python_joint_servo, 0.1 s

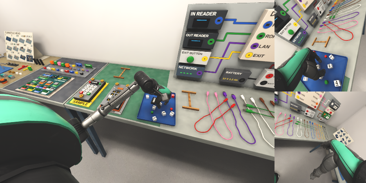R joints 118 106 -67 134 -89 103 -137, 289 -398 363, -1 1 -100, 94 -34 -1, 96, tips 15 -12 123, 21 106 124, 4 106 125, -13 107 122, -28 104 102. L joints 23 32 -20 112 37 -77 7, 505 167 70, 4 -3 -100, -91 40 -4, 14, tips 15 -26 124, 15 -67 125, 6 -43 74, -10 -40 66, -21 -39 59. Torso joints 321. Base. Camera 97 47 505, 64 43 -64, 54 -84 -3
right.servo_j([2.058, 1.853, -1.171, 2.334, -1.552, 1.799, -2.389])
right.gripper.move(0.096)
right.move_thumb(0.015, -0.012, 0.123)
right.move_index(0.021, 0.106, 0.124)
right.move_middle(0.004, 0.106, 0.125)
right.move_ring(-0.013, 0.107, 0.122)
right.move_little(-0.028, 0.104, 0.102)
left.servo_j([0.406, 0.564, -0.341, 1.957, 0.641, -1.345, 0.121])
left.gripper.move(0.014)
left.move_thumb(0.015, -0.026, 0.124)
left.move_index(0.015, -0.067, 0.125)
left.move_middle(0.006, -0.043, 0.074)
left.move_ring(-0.010, -0.040, 0.066)
left.move_little(-0.021, -0.039, 0.059)
torso.move(0.321)
base.move(0.000, 0.000, 0.000)

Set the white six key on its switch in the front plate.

right.servo_j([2.059, 1.852, -1.170, 2.335, -1.551, 1.799, -2.387])
left.servo_j([0.457, 0.436, -0.452, 1.918, 0.401, -1.378, 0.324])
left.move_index(0.015, -0.068, 0.125)
left.move_middle(0.006, -0.044, 0.073)
left.move_ring(-0.010, -0.040, 0.065)
base.move(0.000, 0.000, -0.001)
